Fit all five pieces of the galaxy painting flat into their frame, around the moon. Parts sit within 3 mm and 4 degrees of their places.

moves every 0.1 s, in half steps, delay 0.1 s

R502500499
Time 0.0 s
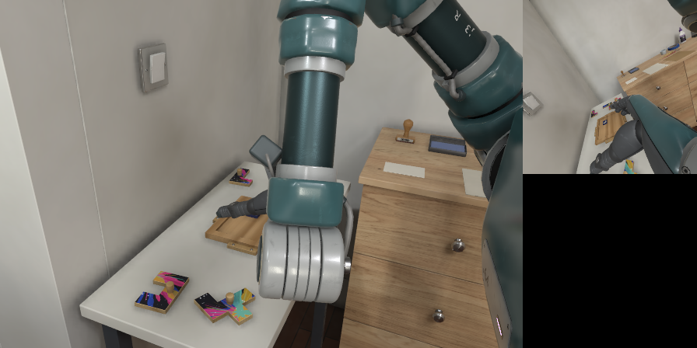C525 R500568382444537574577491563096t515488623i521606624m504606625r487607622l472604602e519486364

R502496499
R500484498e500486500
R500470498e498470500
R502456499e498458500
R503448497e503452503
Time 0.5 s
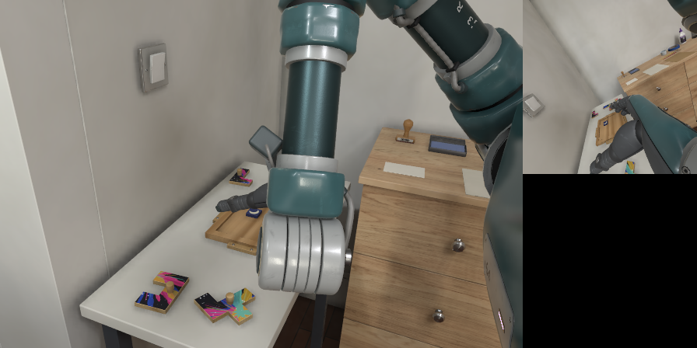C525 R500564382444537574577491563096t515488623i521606624m504606625r487607622l472604602e519480364

R503444497e507450506
R502450499e503454503
R500456498e498458500
R500460498e497460497
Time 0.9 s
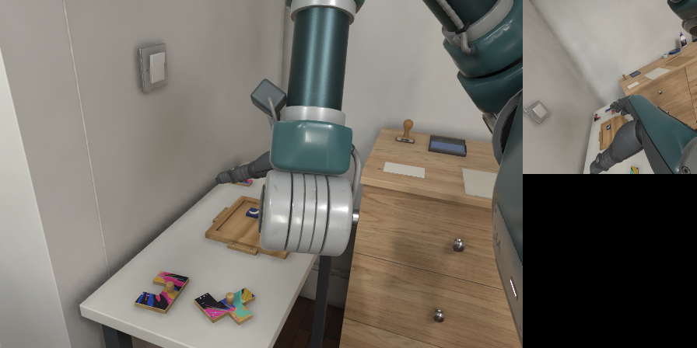C525 R500553382444537574577491563096t515488623i521606624m504606625r487607622l472604602e520470364

R500458498e498458500
R502454499e500456500
R502452499e500456502
R503454497e498458500
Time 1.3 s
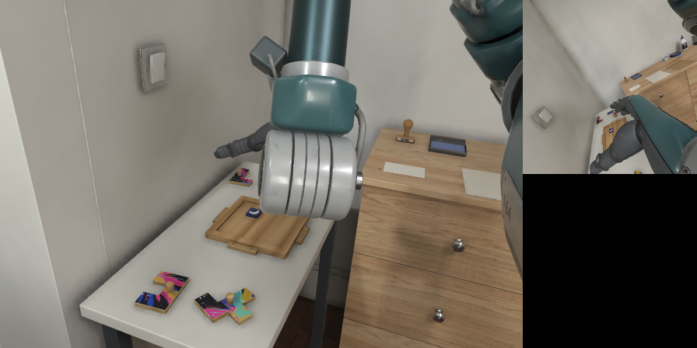C525 R500544382444537574577491563096t515488623i521606624m504606625r487607622l472604602e520461364

R503460497e496460499
R500470498e491466496
R500482498e491480496
hold
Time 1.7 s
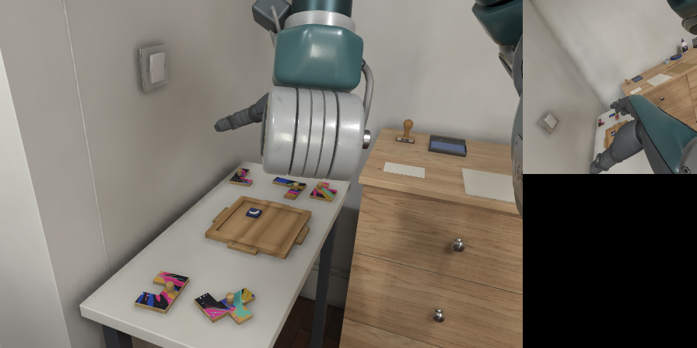C525 R500536382444537574577491563096t515488623i521606624m504606625r487607622l472604602e519454364

hold
hold
R502498499
hold
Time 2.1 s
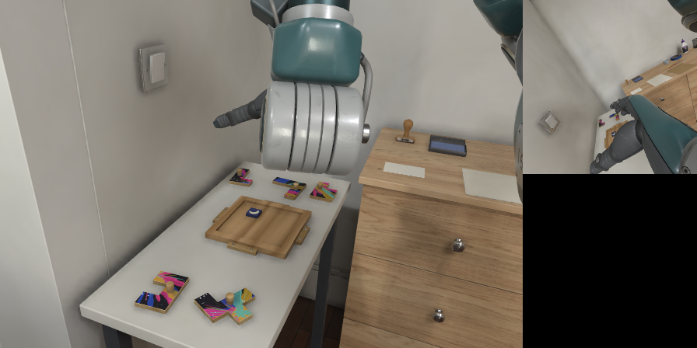C525 R500536382444537574577491563096t515488623i521606624m504606625r487607622l472604602e519454364

B501496498
B502486494
B504473487
B506461482
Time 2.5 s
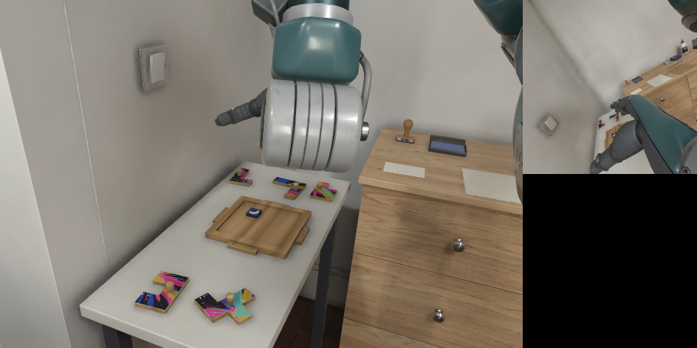C525 R501536387445537575578490562096t515488623i521606624m504606625r487607622l472604602e520454370

B507454478
B507452477
B506455478
B505463483
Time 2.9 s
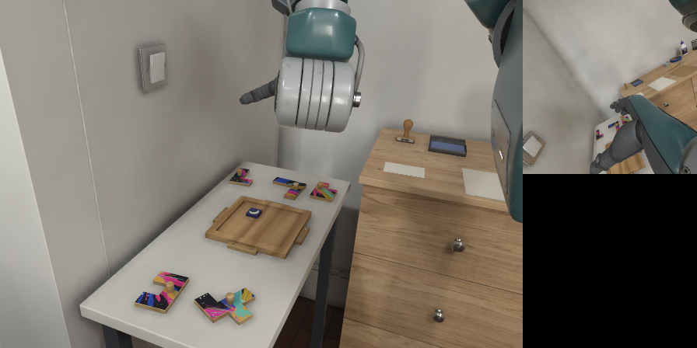C525 R509536414450537578582491556096t515488623i521606624m504606625r487607622l472604602e527454393

B504475488
B502489494
hold
hold
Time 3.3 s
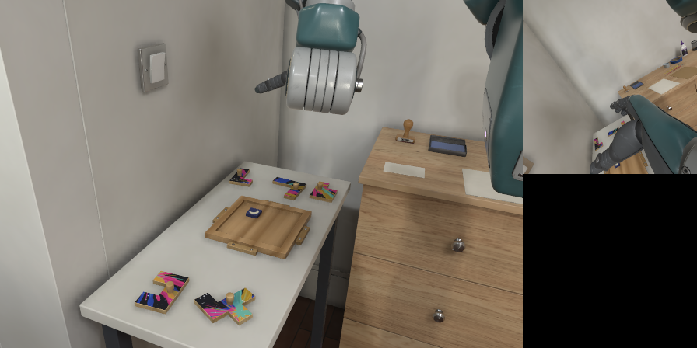C525 R513536422452537579583491555096t515488623i521606624m504606625r487607622l472604602e529454401

hold
hold
hold
hold
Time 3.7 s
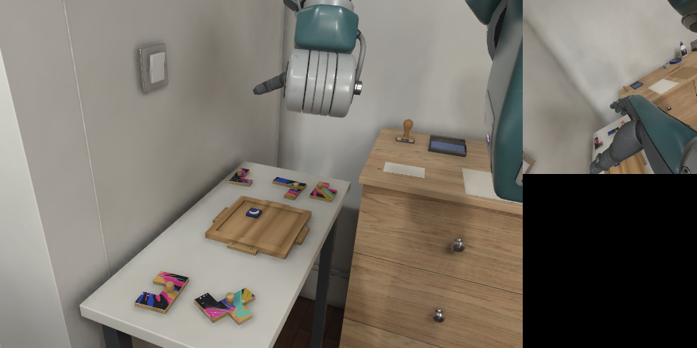C525 R512536421452537580583491555096t515488623i521606624m504606625r487607622l472604602e529454401

hold
hold
hold
Ri499500500m500496500
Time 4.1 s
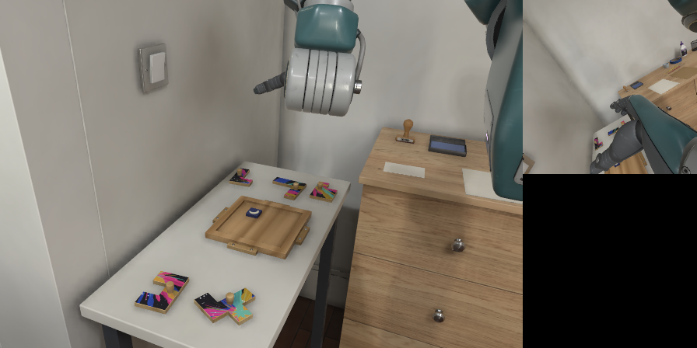C525 R512536421452537580583491555096t515488623i521606624m504606625r487607622l472604602e529454401

Ri497500500m500476497r500484501l500495502
Ri496500500m501450480r500456492l502471507
Ri495500500m502446456r502439465l506443491
Rm502468457r503454448l507443463
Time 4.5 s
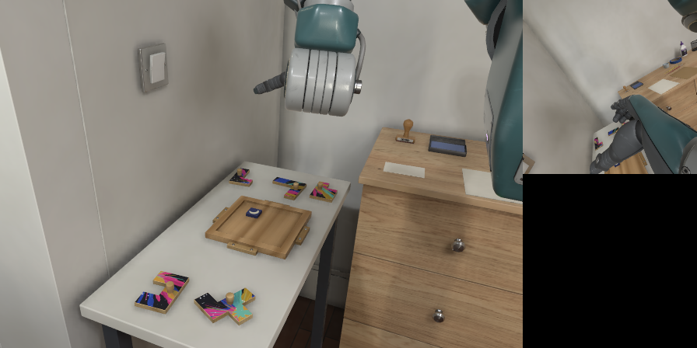C525 R512536421452537580583491555077t515488623i517605624m505554603r488559610l474570608e529454401

Rm501489475r502481459l504469455
Rl500493469
Rm500499495l500500490
Rr500500498l501500498
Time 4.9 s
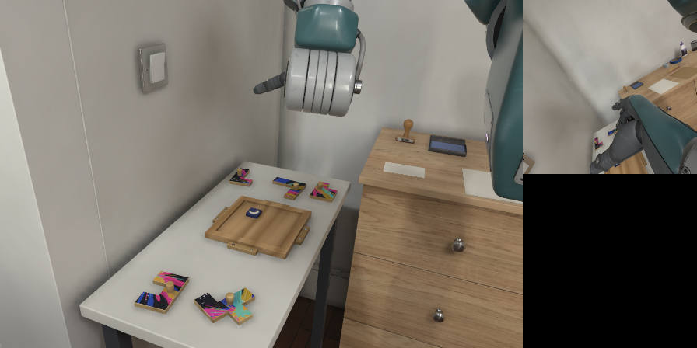C525 R512536421452537580583491555072t515488623i515605624m506544577r490540569l478538562e529454401

Rr500501497l501500498
Rr500500498l500501497
Rr500500498l500500499
Rl500501499
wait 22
R502502499
R503510497493506502500
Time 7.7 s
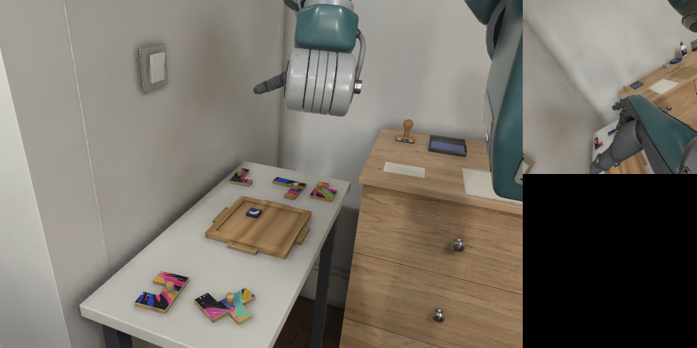C525 R512536421452537580583491555072t515488623i515605624m506544574r490540566l478539559e529454401

R506528491482516506500
R512552486470528511500
R516574477459542514500e476538560
R520588464450558516500e474552578
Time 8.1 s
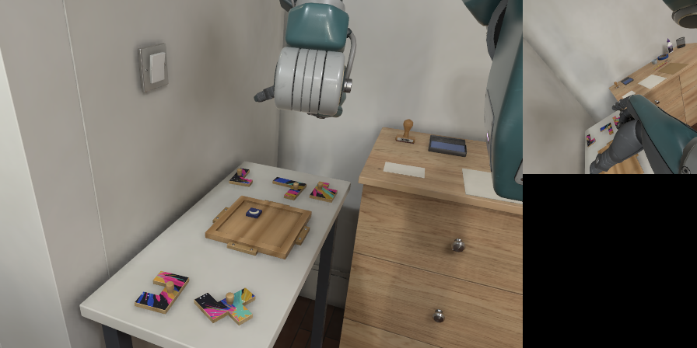C525 R514544419461546579590503543072t515488623i515605624m506544574r490540566l478539559e526458408

R520598447444574517500e475564591
R518602430442592516500e477576597
R508598413443608514500e484592605
R491590405446622509500e495604610
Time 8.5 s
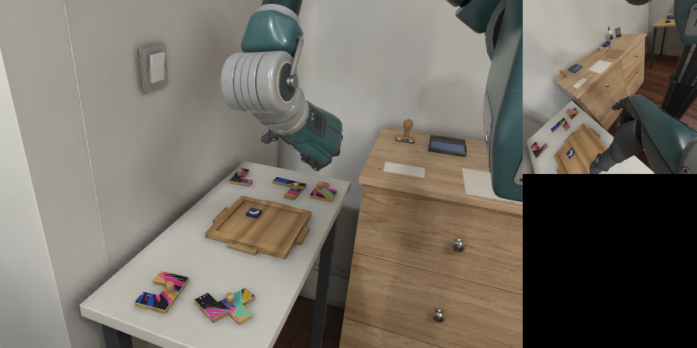C525 R519566407496573568596522482072t515488623i515605624m506544574r490540566l478539559e522474427

R472578408454632501500e506614607
R448568421461638490500e517620601
R428562442470640482500e530622594
R412562471475636475500
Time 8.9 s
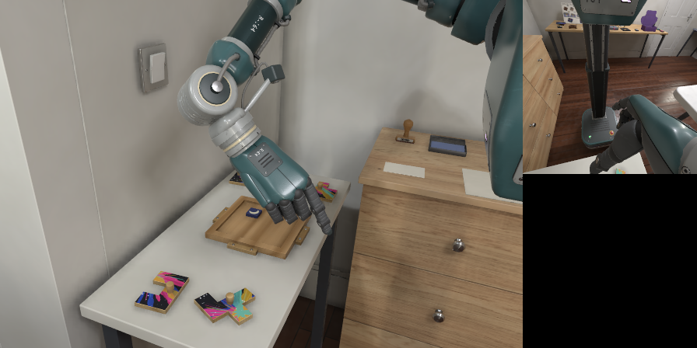C525 R512583388543588522538504408072t515488623i515605624m506544574r490540566l478539559e525497448

R408562503481628470500
R412564531486616467500
R424562549491600469500
R441558555494582474500
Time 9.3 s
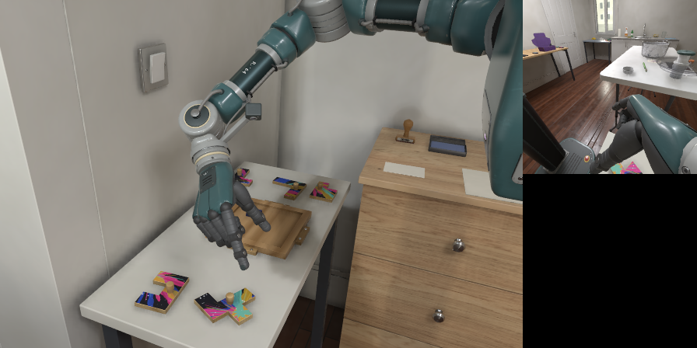C525 R494595389555576465453494412072t515488623i515605624m506544574r490540566l478539559e535516460

R458546551495564478500
R474532537497542487500
R489516518500520494500
hold
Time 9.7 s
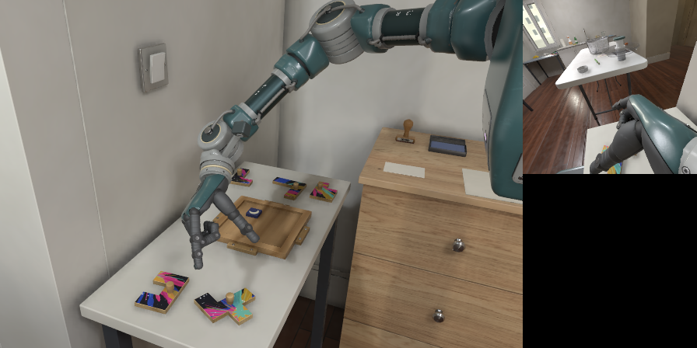C525 R486604398546567442422500438072t515488623i515605624m506544574r490540566l478539559e540522464

hold
hold
hold
hold
hold
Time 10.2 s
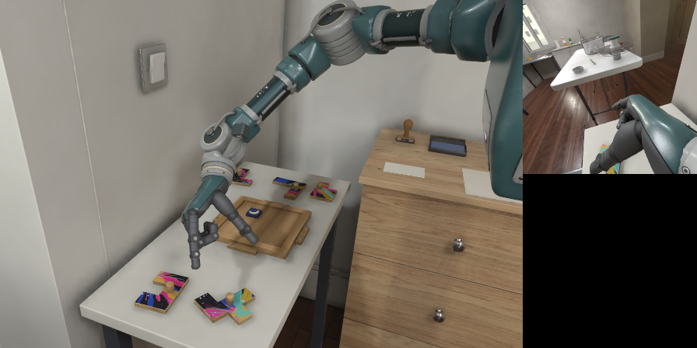C525 R486604398546567442421500438072t515488623i515605624m506544574r490540566l478539559e541522464

R501498494
hold
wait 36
R500518500t500502501i500492502
R498540501t500507502i500487502
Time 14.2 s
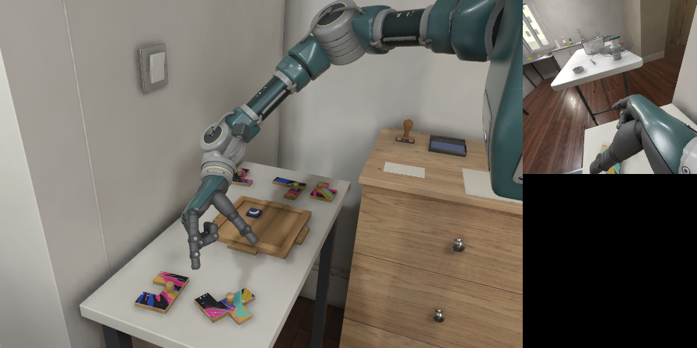C525 R486604398546567442421500438071t515488623i515605624m506544574r490540566l478539559e540523464

R497562503500502500500t500512501i500484501
R495568503t500513501i500488500
R500560502i500489500
R500542498t500507500i500488500
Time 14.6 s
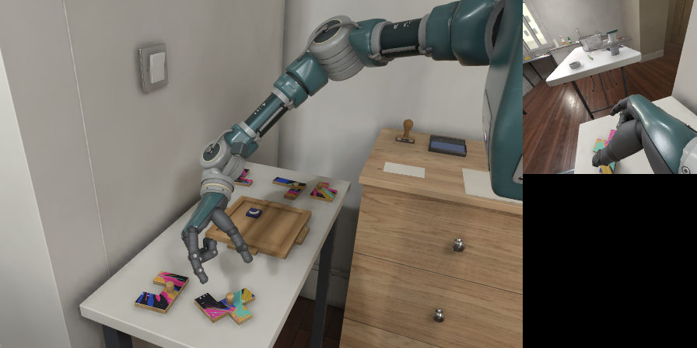C525 R485617399546567441421500439048t515501625i515587625m506544574r490540566l478539559e539533459

R500522498t500508500i500488500
R500508498500500500500t500509500i500488500
R500500498t500509500i500494500
Rt500509500i500494500
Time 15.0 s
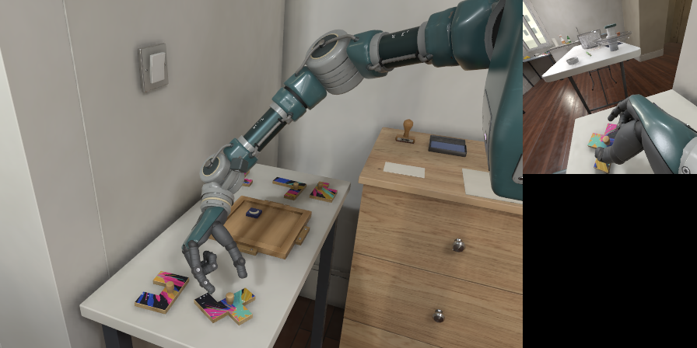C525 R485621399546567441421500439032t515511625i515572626m506544574r490540566l478539559e538536458

Rt500509500
Rt500511500
Rt500505499i500493499
Rt501518495i502481494m500500498r500500498l501500498
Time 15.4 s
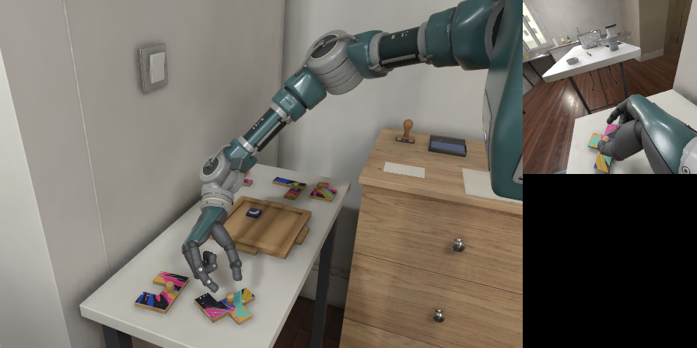C525 R485621399546567441421500439018t515523625i515568626m506544574r490540566l478539559e538536458

R503500497t500503499i500498499m500500501r500501500l501500500
R503510497t500499501i499508502m500500501r500500501l500500501
R505520497r500500501
R505522497
